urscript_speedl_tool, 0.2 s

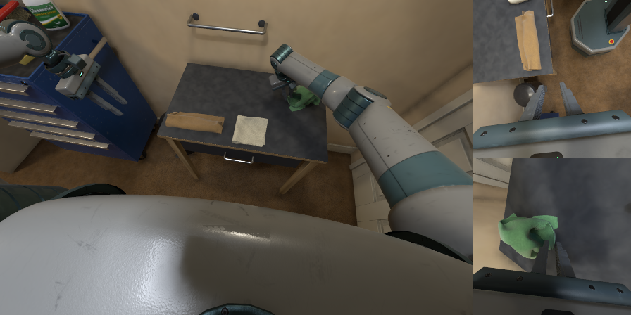R 259 669 642, 35 92 18, -92 38 -11, 17. L -430 510 436, 26 97 4, -15 8 -99, 39. Base. Camera 1471, 0 91 41, 100 0 0

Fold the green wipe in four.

speedl(in_tool([0.000, 0.003, 0.053, 0.00, 0.00, 0.00]), a=5) # right
rq_move(221) # right
speedl(in_tool([0.000, 0.000, 0.000, 0.00, 0.00, 0.00]), a=5) # left
rq_move(176) # left
set_base([0.000, 0.000, 0.00])
